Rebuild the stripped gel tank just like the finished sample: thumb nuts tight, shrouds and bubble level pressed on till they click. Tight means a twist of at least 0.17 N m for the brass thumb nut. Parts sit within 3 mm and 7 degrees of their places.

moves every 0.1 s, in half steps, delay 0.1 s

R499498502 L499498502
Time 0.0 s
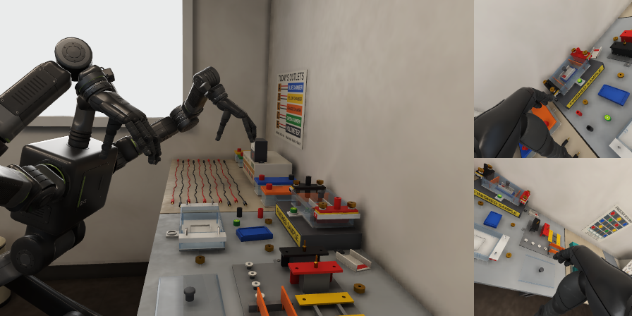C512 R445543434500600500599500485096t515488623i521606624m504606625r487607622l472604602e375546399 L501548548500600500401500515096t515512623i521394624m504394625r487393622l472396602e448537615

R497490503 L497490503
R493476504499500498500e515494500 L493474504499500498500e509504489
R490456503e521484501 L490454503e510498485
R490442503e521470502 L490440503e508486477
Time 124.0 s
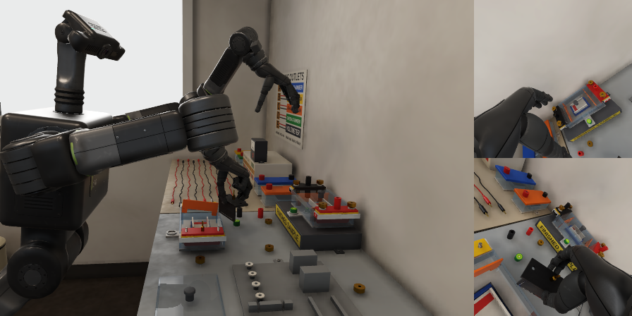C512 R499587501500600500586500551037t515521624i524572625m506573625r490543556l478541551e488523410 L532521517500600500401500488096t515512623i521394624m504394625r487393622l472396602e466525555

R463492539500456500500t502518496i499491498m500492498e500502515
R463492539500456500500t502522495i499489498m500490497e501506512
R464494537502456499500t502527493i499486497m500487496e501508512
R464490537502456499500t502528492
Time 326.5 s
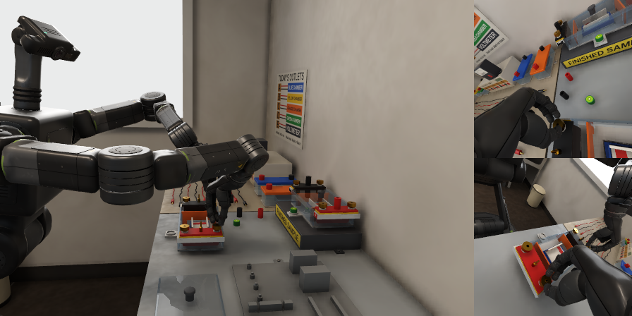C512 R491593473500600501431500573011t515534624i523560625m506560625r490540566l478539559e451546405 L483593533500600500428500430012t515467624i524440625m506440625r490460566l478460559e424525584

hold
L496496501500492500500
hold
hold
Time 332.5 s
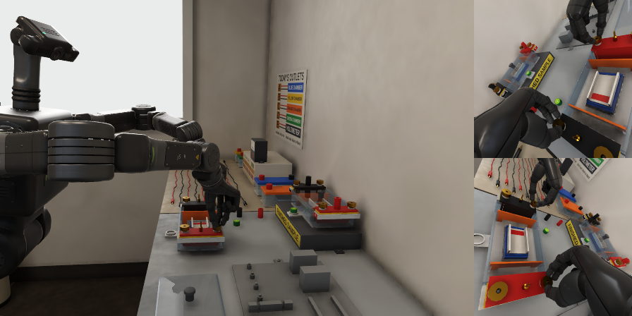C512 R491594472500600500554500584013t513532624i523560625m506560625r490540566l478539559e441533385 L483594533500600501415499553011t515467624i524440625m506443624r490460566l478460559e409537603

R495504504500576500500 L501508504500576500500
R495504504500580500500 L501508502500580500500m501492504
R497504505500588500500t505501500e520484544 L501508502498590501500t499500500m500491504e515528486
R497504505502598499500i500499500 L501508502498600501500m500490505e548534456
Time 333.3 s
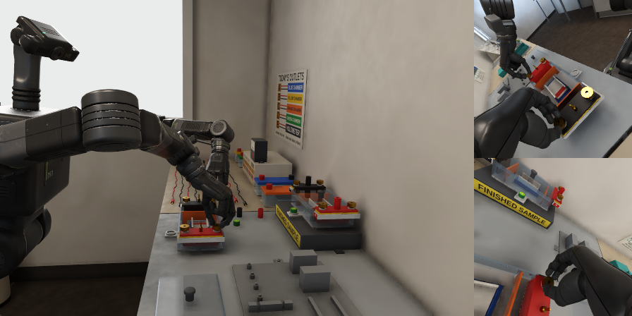C512 R490594473500600500597501476013t517533624i524560625m506562626r490540566l478539559e447522402 L483594534500600501522499598011t514467624i524439625m506442624r490460566l478460559e421545591

R496504501499594498500m500498499 L499508496500596500500i500501500e555502404
R496502501499548498500t500502500 L497508497500550500500m501487505e526502449
Rm500496499 Lm501487506
R496502499500504500500t499502499m500495498 Lm501487506
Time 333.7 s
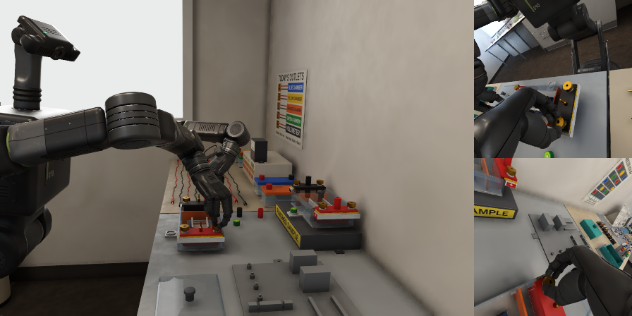C512 R491595473500600500572500431014t518533625i524560625m507564626r490540566l478539559e451523418 L484594534500600500568500573011t515467624i524439626m506441624r490460566l478460559e432545575

Rt499502499m500494498 Li499501500m501486506
Rt498502499
R496500501m499493498 L498508499
R496492501t498502500 L498502499i500500499m500486505
R498488499500486500500t497502500m499492498 L498496499500488500500
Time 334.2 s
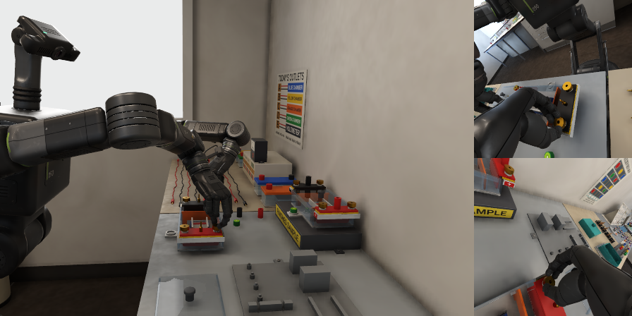C512 R490594473500600500571500430014t517533624i524560625m507563626r490540566l478539559e451523418 L484594534500600501568499573011t515467624i523440626m506441625r490460566l478460559e432545574

R498490499500444500500 L497498497500446500500
R498494499502402499500t499500500m499493497e479490417 L496500499499404498500m500494501e447504593
R494494502502378499500t500499500 L494496502498378499500i500500501m500508497
R494494502502376499500 L496494501497374497500m500511496
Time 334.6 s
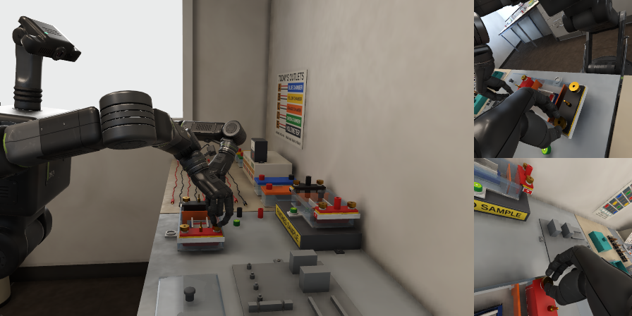C512 R491594472500600500585500447010t515535624i524560625m506560626r490540566l478539559e449522410 L484594533500600502552499585018t515467624i523440625m507428630r490460566l478460559e427545583

R498496499499382498500m500501500e465514404 L498496501498380499500e425480583
R501500496499388498500m501504502e466506422 L499498498498386499500m500505498e440460560
R501500496502400499500m501505502e471500446 L499496498498400499500e467468532
R499500498502414501500 L497496497498414499500e469454523
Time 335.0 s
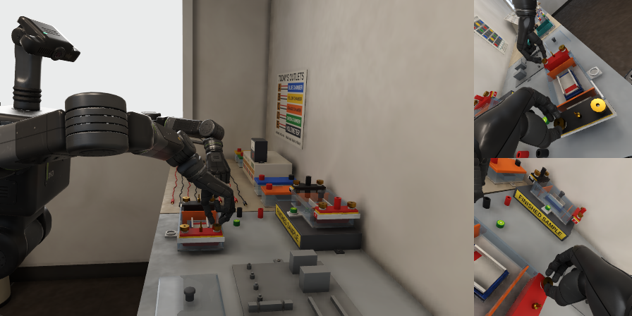C512 R490593473500600499595500533010t515534624i524560625m506557624r490540566l478539559e442523392 L483593534499600502466498594013t515467624i523440626m507439626r490460566l478460559e414541599

R501498498502422499500 L498496499497422497500
R502498499500424500500 L498496499499422498500
R501498498500426500500 L498500499500424500500
R500500500502426499500e511572493 L498498499500426500500e509504494
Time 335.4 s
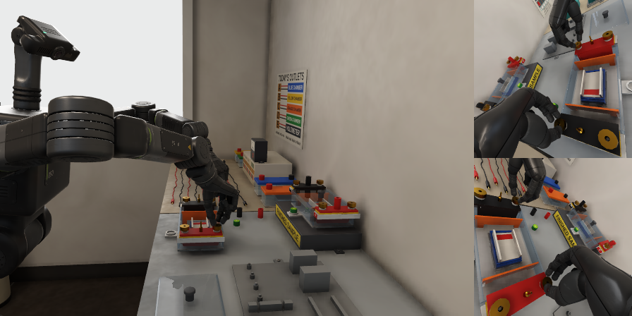C512 R490593473500600500564501577011t515534624i524560625m506560625r490540566l478539559e440525386 L483593534500600501422499563012t515467624i523440626m507440625r490460566l478460559e409533603

R500500500501422498500e515596500 L499498498499422498500e516526491
R498500499499410498500e522602521 L499498498499410498500
R498498499500398500500 L499498498499398498500
R498500499500386500500 L500498500500386500500
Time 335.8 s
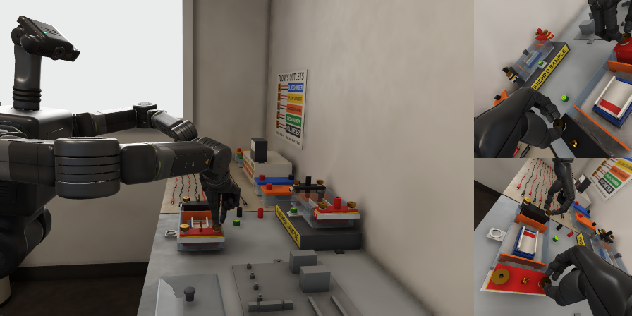C512 R491593473500600500517500599011t515534624i524560625m506560625r490540566l478539559e442541387 L483593533500600500401500515012t515467624i523440626m507440625r490460566l478460559e412534600

R501498502502378499500 L500498500500378500500e571494418
R499498502499372498500 L499496498500372500500
R499498502500376500500 L498498499502378499500e567504405
R496504501500414500500 L498504499502414501500
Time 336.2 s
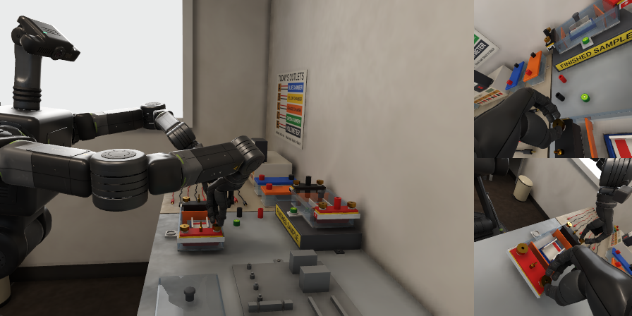C512 R491593472500600501443499582011t515534624i524560625m506560625r490540566l478539559e450547404 L483593533500600499419500442012t515467624i523440626m507440625r490460566l478460559e423534587

R498508501498466499500 L496512501502464501500
R498508499497532497500e493500469 L496510499501532502500
R498506499498584499500e478502413 L494510500501586502500
R499504496498618501500t501499500 L496508499499616502500m500498502
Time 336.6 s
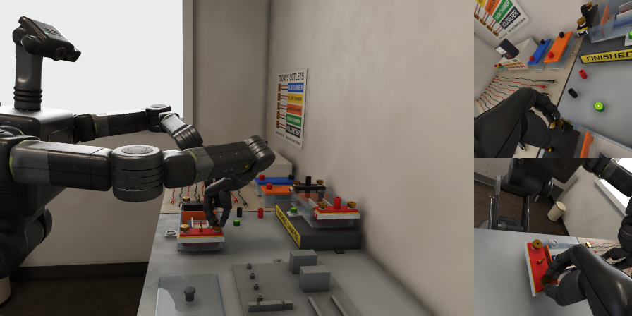C512 R491594473500600501418499557011t515534624i524560625m506560625r490540566l478539559e453547413 L484594533501600501444501417011t515467624i523440626m506441624r490460566l478460559e428535580

R499506496498626501500 L496508501499626502500
R499504498500624500500e455484396 L498508501499624502500m500496503
R498502501502616499500t503499501e459448420 L496508501501616502500m500495503
R496502501502606499500t504499501e466418445 L497506503500606500500t499500500m500494504
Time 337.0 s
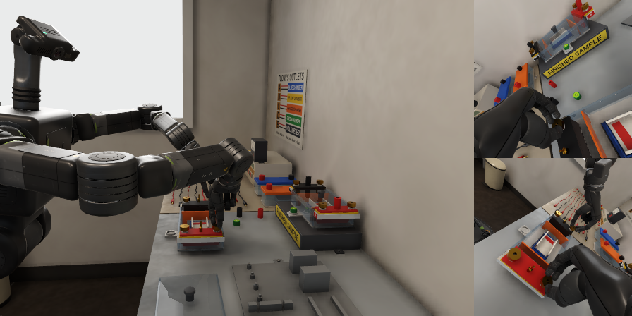C512 R491594472500600499486501599012t513533624i524561625m506561625r490540566l478539559e446546393 L483594533500600500401500485010t516467624i523440626m506443623r490460566l478460559e416536596

R496504499502590499500i499499500 L499508502498592501500m501493504
R494506500502582499500t505499500e484434488 L499508504498582501500t498500500m501492504
R494506502502578499500t505499500 L501506504498578501500m501491505
R494504502502578501500t506498501e497448513 L501506504500578500500m501490505
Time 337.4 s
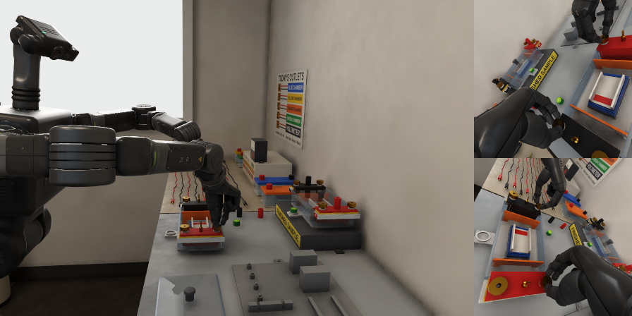C512 R491594472500600499548500588011t513534624i523560626m506561625r490540566l478539559e441533385 L483594533500600501411499546010t516467624i523440626m506444623r490460566l478460559e409537603

R495506504501576502500 L501508504498578501500m501489505
R495506504500578500500t506497501 L501508502498578501500m501488505e517526487
R495506504500588500500 L502508501498588501500m501487505e532530473
R497506503502598499500t506496501 L502508499500598500500m501486506e545530459
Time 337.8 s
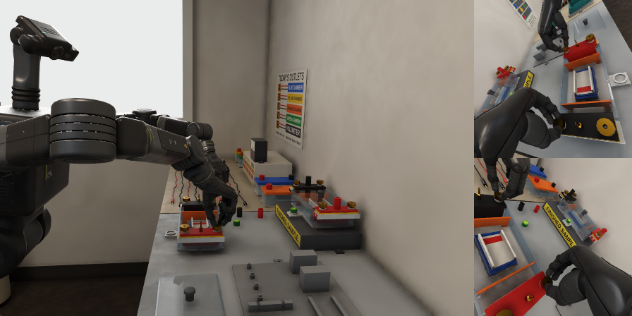C512 R490594472499600499584501554010t514535624i523560626m506561625r490540566l478539559e441525389 L483594534500600501445499583010t514467624i523440626m506444624r490460566l478460559e411541602

R497506503502610499500 L501508498498610501500t501500500e562530438
R497506503499618498500 L501508498499618502500m501485506e572522416
R497506505499624498500t506496502 L501508498499626502500i500501499m500484506e581514395
R497506505499626498500e531506614 L501508496499628502500m500483506e579506379
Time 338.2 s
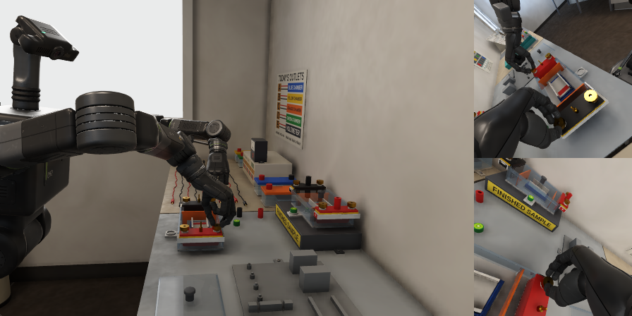C512 R490594472499600500599501487011t515534624i523560626m506561625r490540566l478539559e447523402 L483594534500600501510499600010t515467624i524439626m506443624r490460566l478460559e421545592

R496504501499598498500 L499508496498600501500e558500401
R494502500500554500500t499500500 L496508495500556500500m501482506e530500444
R494502500500518500500t496502499m500497500 Lm501482506
Rt495503499i501500500m499496499 Lm501482506
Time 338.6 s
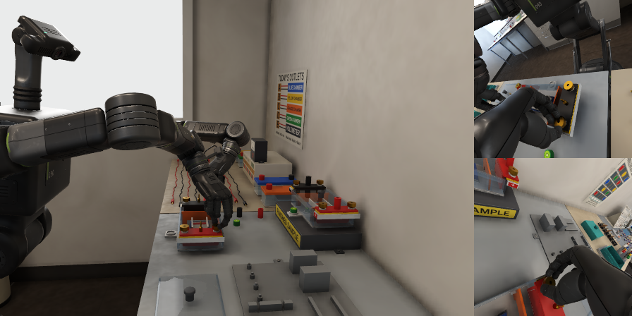C512 R491595473500600500573500431016t520531626i523560626m507563626r490540566l478539559e451524417 L484594534500600500567500574011t515467624i524439625m506442624r490460566l478460559e432545575

Rm499495499 L496508499501502502500
Rt496503499 L496508499m501482506
Rm500494498 Lm501482506
R496498499t497499499i500503500m500496498 Lt500504500i501498500m501477505
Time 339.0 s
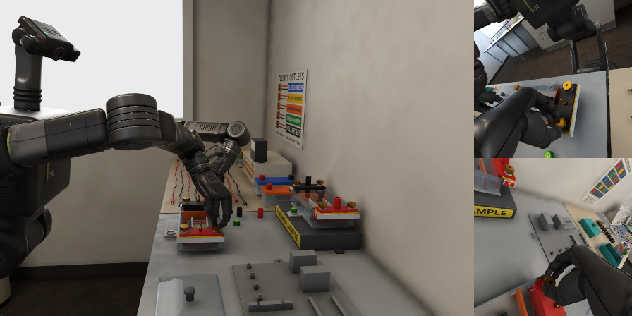C512 R491595473500600500571500430015t517532625i524560626m506564626r490540566l478539559e451524418 L484594534500600500568500573012t515467624i524439625m506441625r490460566l478460559e432545574

R496492499t497493499i500510499m500503498 L495500497t500510500i501491500m501470504
R496486499500490500500t497490499i499512500m500506498 L495494497500492500500t500510500i500489500m501467503
R498486499500452500500t499491499i499508500m500507498 L498490499499460498500m500494498
R499490498501412498500t501496500m500505500e481488424 L498492501499426498500i499497500m499512497
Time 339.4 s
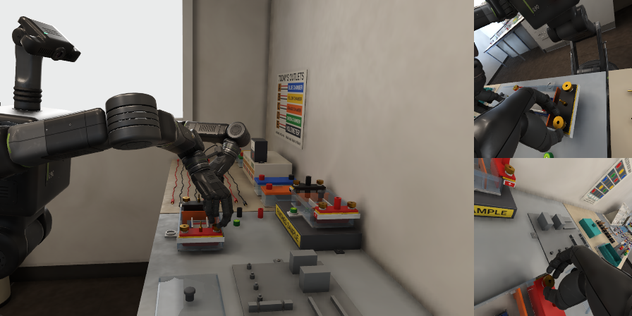C512 R490594473499600500573500431025t514527624i524568625m506566625r490540566l478539559e451523417 L483594533499600501568500574036t515474624i524432625m507414629r490460566l478460559e432545574

R497498497501386498500e473492402 L496496501499404498500m499517497
R498498499502380499500i500499500m500501501 L496496499498398499500m500511498
R498498499500380500500 L498496499498398499500m500505499e437488579
R499500498500384500500 L498498499498402499500
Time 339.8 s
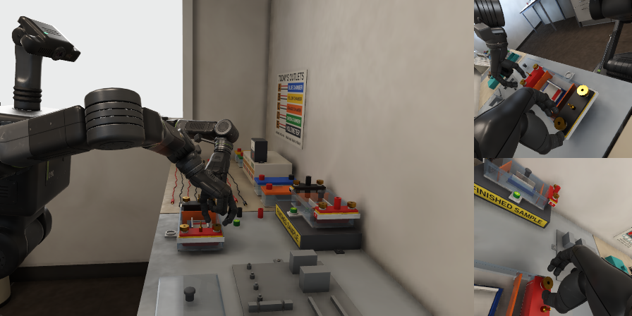C512 R490593473500600500600500490033t514522624i523571625m506571625r490540566l478539559e446522401 L483593534500600501519499598034t515477624i523429625m506427625r490460566l478460559e422545590

R499500496501396498500e471506438 L498496499498412499500
R499498498502410499500 L498498499498424499500
R499496498502420499500 L498498499500432500500
R499500498502424499500 L498502501500436500500
